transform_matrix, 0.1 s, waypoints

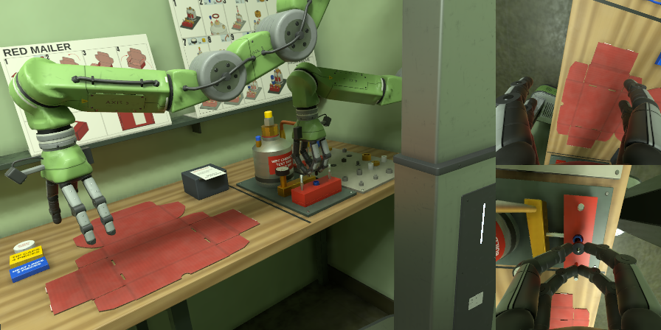R 222 164 95, 0 -1 -100, -96 -28 1, 12, tips 19 -14 147, 18 15 146, -18 4 143, -18 -7 143. L 73 765 179, 0 0 -100, 92 40 0, 126, tips 18 74 147, 18 -74 147, -18 -74 147, -18 74 147. Base. Camera -633 701 458, 88 -35 -31, -41 -91 -12
right matrix: 0.276 -0.961 -0.002 0.222 -0.961 -0.275 -0.012 0.164 0.010 0.005 -1.000 0.095; gripper: 0.012; thumb: 0.019 -0.014 0.147; index: 0.018 0.015 0.146; middle: -0.018 0.004 0.143; ring: -0.018 -0.007 0.143
left matrix: -0.397 0.918 0.000 0.073 0.918 0.397 -0.001 0.765 -0.001 -0.001 -1.000 0.179; gripper: 0.126; thumb: 0.018 0.074 0.147; index: 0.018 -0.074 0.147; middle: -0.018 -0.074 0.147; ring: -0.018 0.074 0.147
base: 0.000 0.000 0.000

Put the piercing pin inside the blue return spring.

right matrix: 0.281 -0.960 0.004 0.222 -0.960 -0.281 0.001 0.165 0.000 -0.004 -1.000 0.083; gripper: 0.000; thumb: 0.019 0.001 0.140; index: 0.018 -0.006 0.137; middle: -0.018 -0.008 0.138; ring: -0.018 0.004 0.138
left matrix: -0.393 0.919 -0.003 0.073 0.919 0.393 -0.005 0.764 -0.003 -0.005 -1.000 0.179
base: 0.001 0.000 0.000
